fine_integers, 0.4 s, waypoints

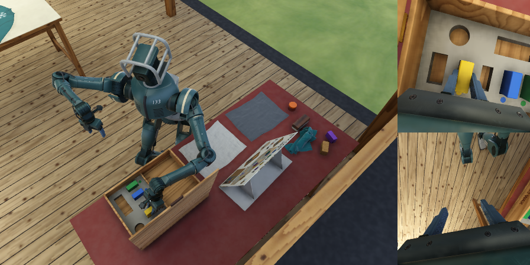R 348 -222 191, 0 1 -100, 0 100 1, 76. L 609 214 59, 30 -18 -94, -50 -86 0, 27. Base. Camera 983 662 1485, -52 -22 -82, -34 94 -3
34755,-22205,19114,-71,31388,203,7646,60931,21425,5917,28980,-7802,5230,2745,0,0,0

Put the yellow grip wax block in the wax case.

34785,-22202,19103,-234,31384,161,7646,60928,21442,5098,28981,-7798,5238,2378,-35,16,0
